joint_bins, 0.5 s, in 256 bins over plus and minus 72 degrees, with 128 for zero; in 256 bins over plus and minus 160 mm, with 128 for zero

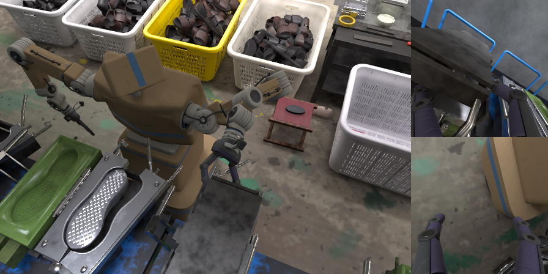R joints 18 113 -82 131 -10 0 25, 81 -437 361, -12 30 -95, 35 91 24, 126, tips 0 -74 146, 0 74 147. L joints 75 134 -10 133 -35 6 -94, 430 431 921, 98 -1 -20, 11 -83 55, 100, tips 0 16 146, 0 -100 131. Torso joints 57. Camera 816 571 1694, -56 -23 -80, -39 92 0

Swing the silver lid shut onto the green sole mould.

128 127 128 127 128 129 128 255 128 128 128 128 128 128 127 129 129 134 128 124 105 172 128 127 128 128 136 136 128
